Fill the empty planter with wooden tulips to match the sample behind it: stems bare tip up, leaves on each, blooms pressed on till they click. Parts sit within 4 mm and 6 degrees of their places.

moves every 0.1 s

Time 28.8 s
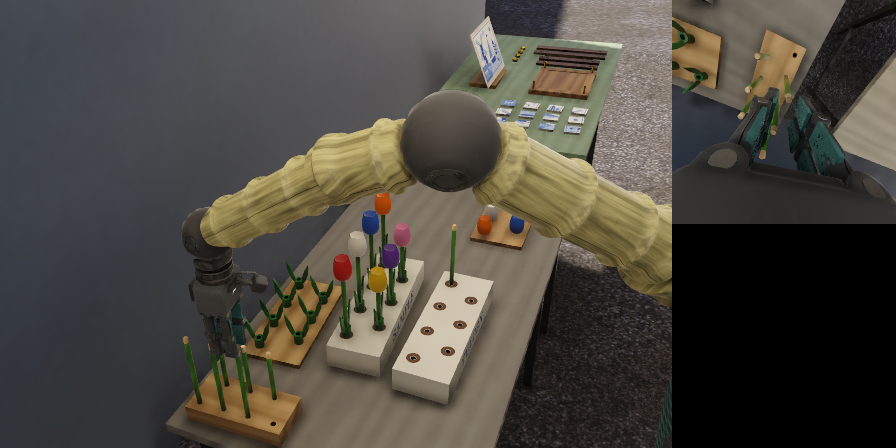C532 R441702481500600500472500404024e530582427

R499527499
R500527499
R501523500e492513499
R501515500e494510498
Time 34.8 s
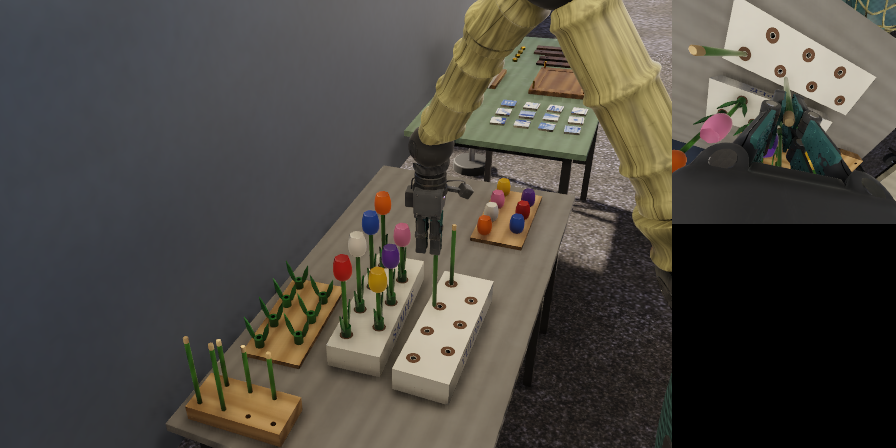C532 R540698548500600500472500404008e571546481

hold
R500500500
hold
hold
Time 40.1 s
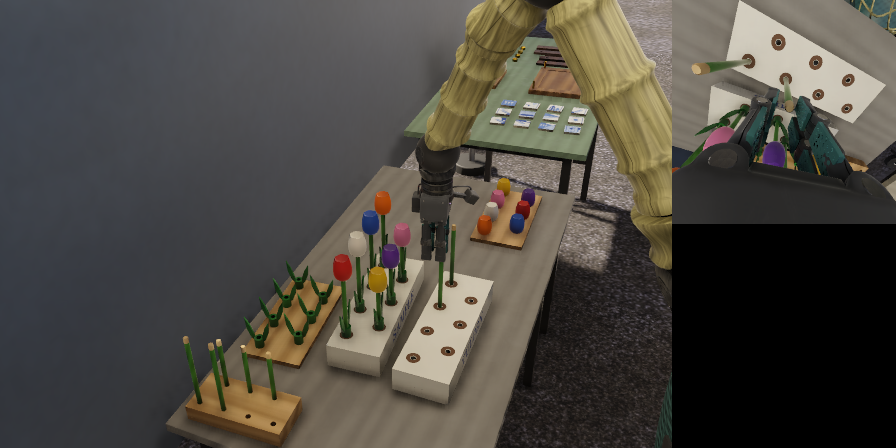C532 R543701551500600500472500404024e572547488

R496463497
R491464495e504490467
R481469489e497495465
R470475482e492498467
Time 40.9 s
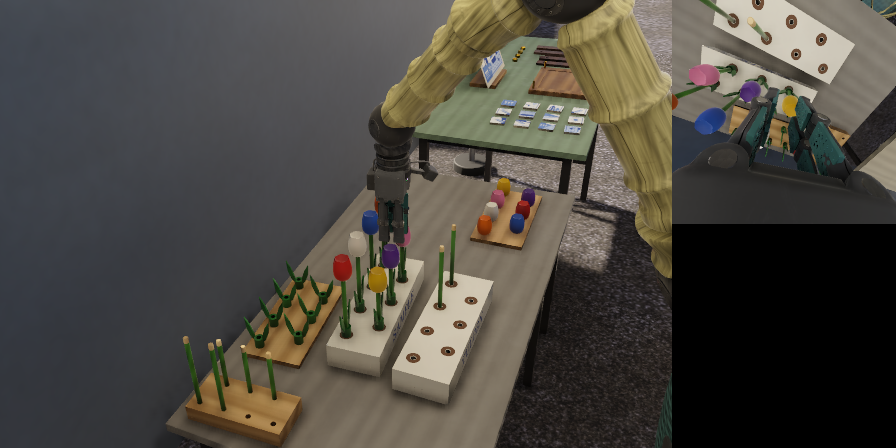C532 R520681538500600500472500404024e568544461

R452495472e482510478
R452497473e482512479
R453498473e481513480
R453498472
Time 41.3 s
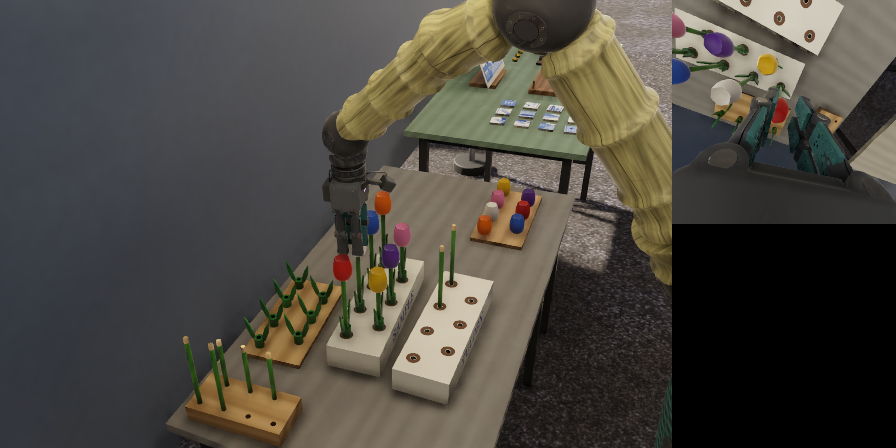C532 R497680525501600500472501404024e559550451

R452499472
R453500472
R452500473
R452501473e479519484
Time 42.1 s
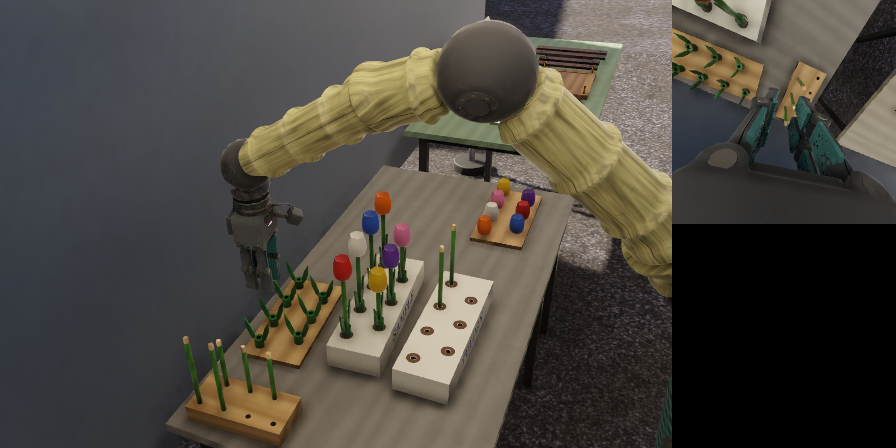C532 R457681502501600500472501404024e541566438

R455507474e478525490
R458509475
R462511478
R468513482
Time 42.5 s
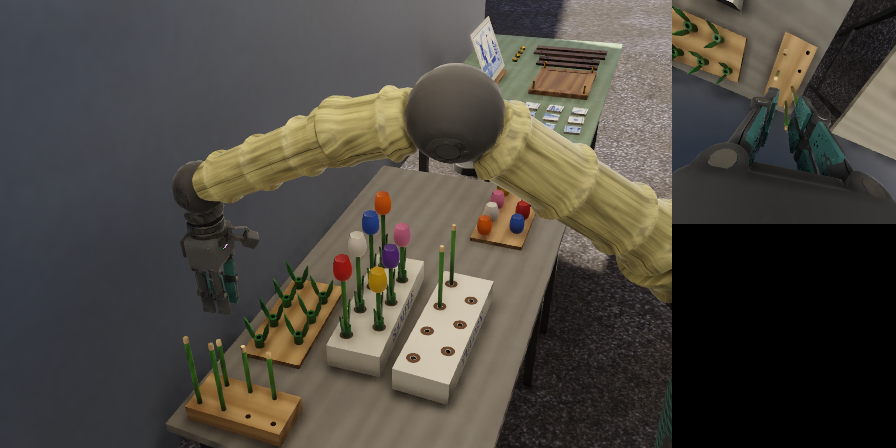C532 R437685490501600500472500404024e532577435

R474515486
R479517488
R486519492
R492521496
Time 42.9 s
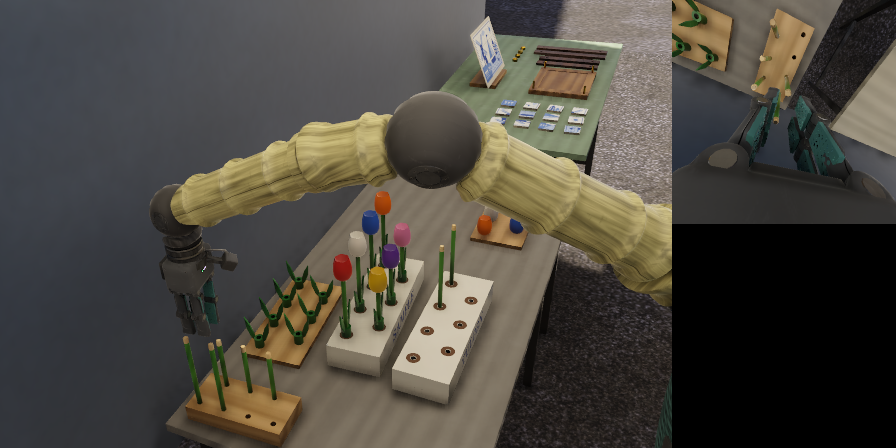C532 R429692486501600500472500404024e526585435

R497518498e493511498
R499513500
R500506500
hold
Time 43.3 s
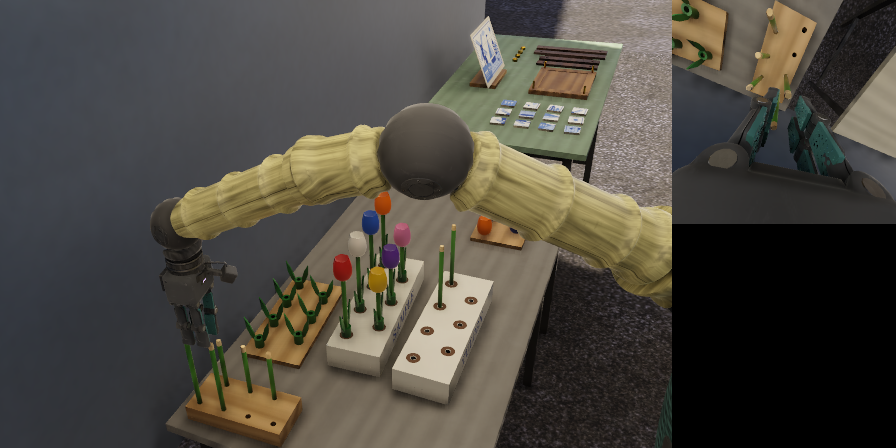C532 R428698486500600500472500404024e524588435

hold
hold
hold
R501506499
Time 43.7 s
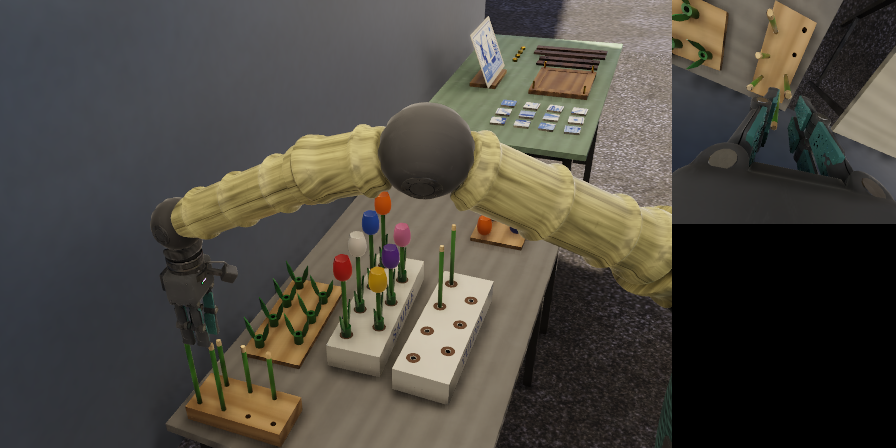C532 R428698486500600500472500404024e524588435

R501513499
R500522500
R500527500
R501527500
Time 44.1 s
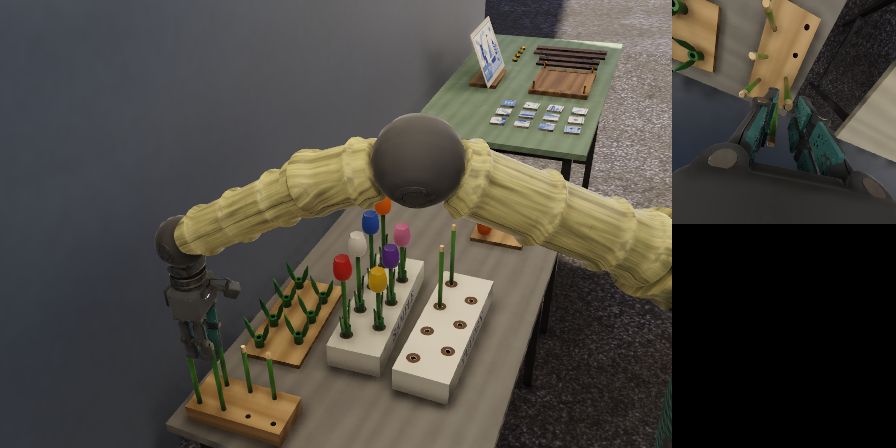C532 R428708485500600500472500404024e521592436

R500522500
R500515499
R501510499
hold
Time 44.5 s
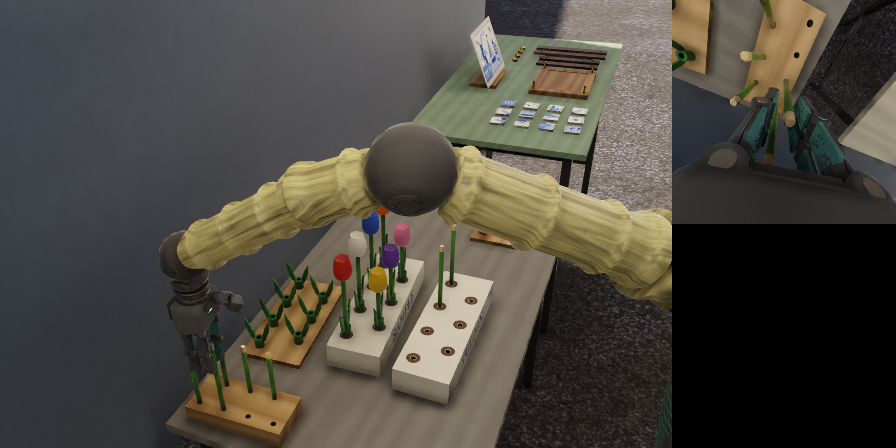C532 R428715485500600500472500404024e519595437

R500500500
hold
R500500500500501500475
hold
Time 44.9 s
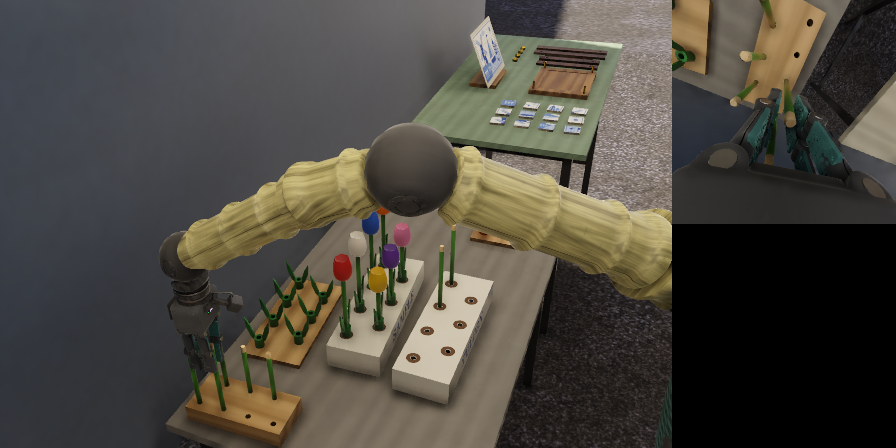C532 R428715486500600500471500404010e519595437

hold
hold
hold
hold
R500491499
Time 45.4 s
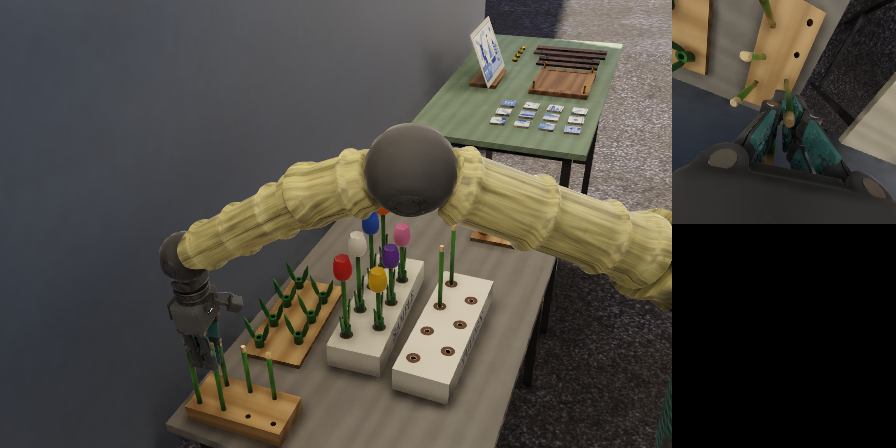C532 R428714486500600500471500404008e519595437

R500482499e505493495
R501472500e507489495
R501466500e509485496
R503456501e513479497
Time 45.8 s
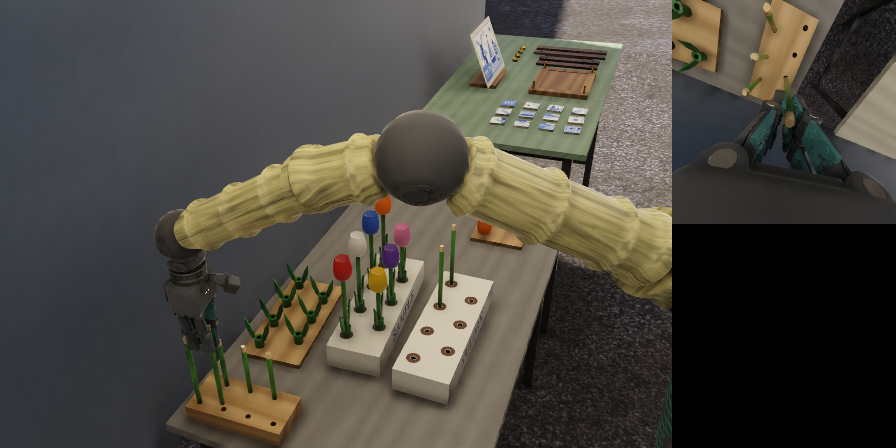C532 R428701485500600500471500404008e522590435

R507449503e517474498
R514448505e520471498
R520450508e522470498
R528457512e525469498
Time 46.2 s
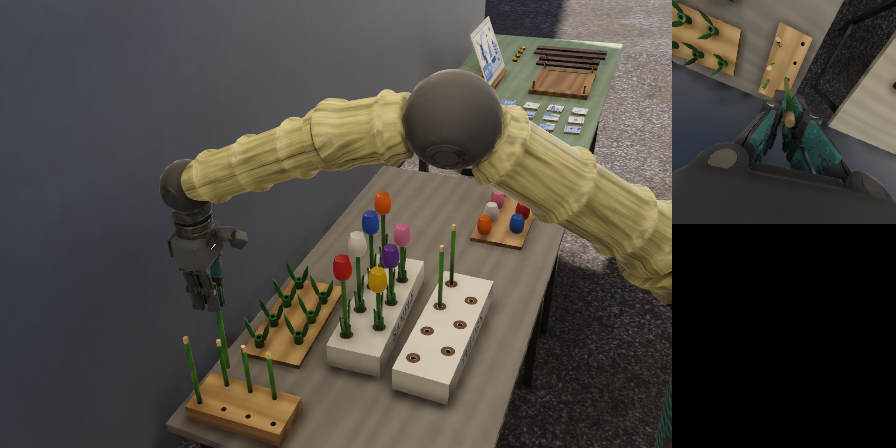C532 R435680488499600500471500404008e531578434

R535462515e527469499
R542471517e528469499
R546478519e528471500
R548486521e527474501
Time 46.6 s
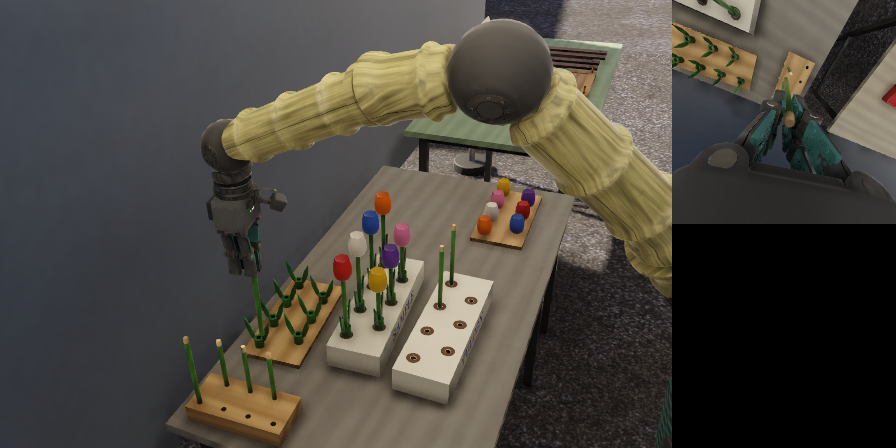C532 R454668496499600500471500404008e544564433

R550492522e526476503
R551498522e524478504
R551501521e523480506
R550505521e521483507
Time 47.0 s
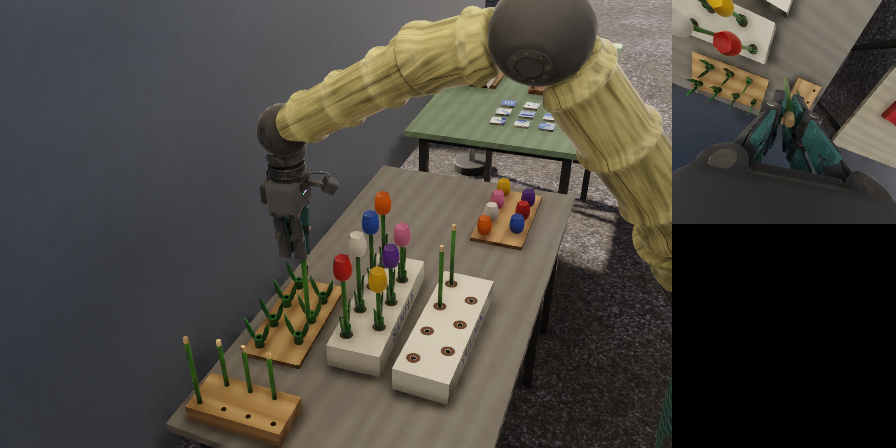C532 R476667505499600500471500404008e555554435

R550507521e520484508
R550509521e519485510
R550510521e518486512
R549511521e517488514
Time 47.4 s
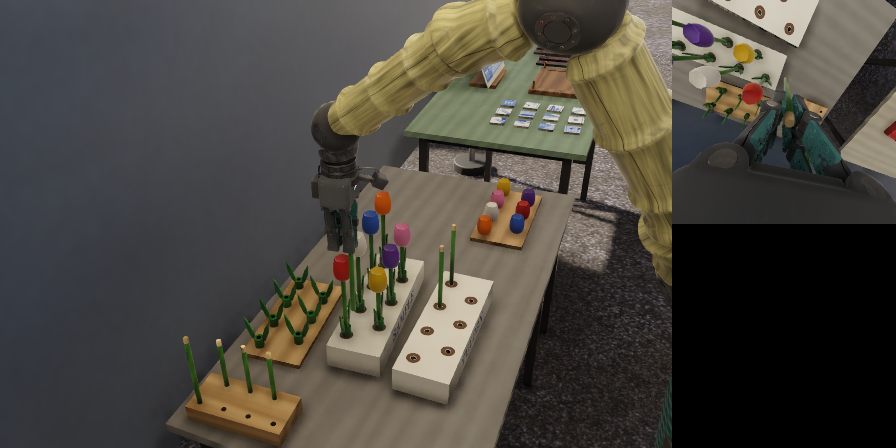C532 R498671515500600500471500404008e564547440

R549513521e516489516
R547516520e513491518
R543518519e511493519
R538520516e507496519
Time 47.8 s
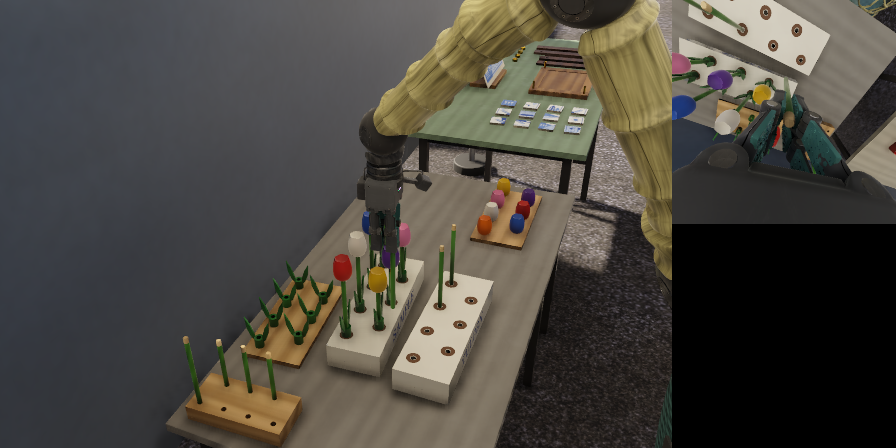C532 R517679523500600500471500404008e570543449

R533522513
R527524511
R521526509
R514527506
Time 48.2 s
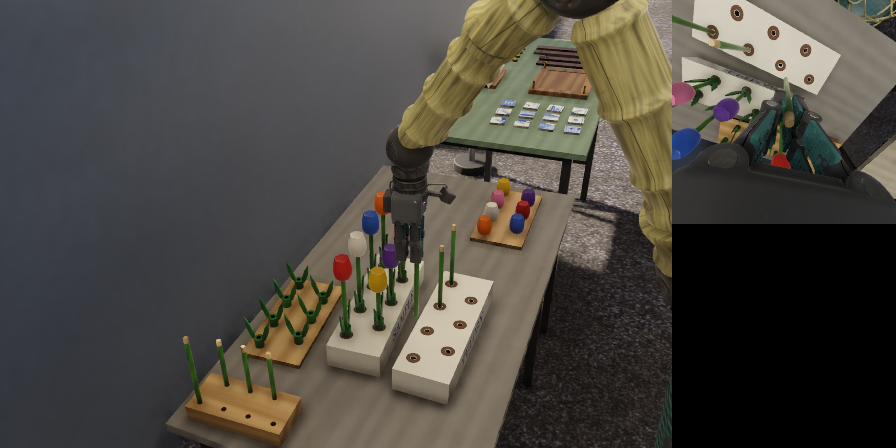C532 R527688527500600500471500404008e571542459

R508527502
R503520500
R501513500
R500506500
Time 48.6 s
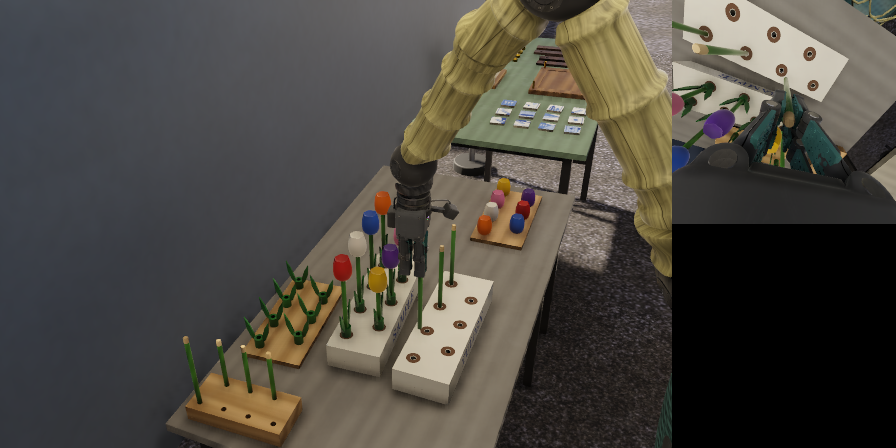C532 R529698528500600500471500404008e568545465

hold
hold
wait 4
R501500500
R503501501
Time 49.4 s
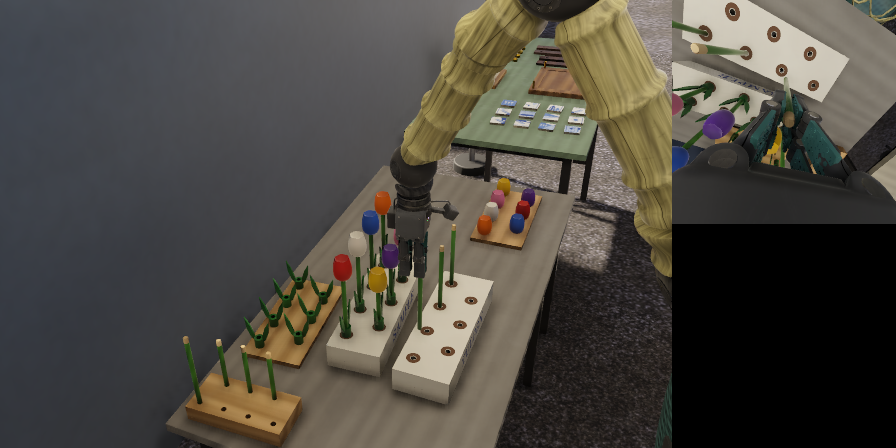C532 R529698528500600500471500404008e568545466

R505501502
R505501502
R505501502
R505501502
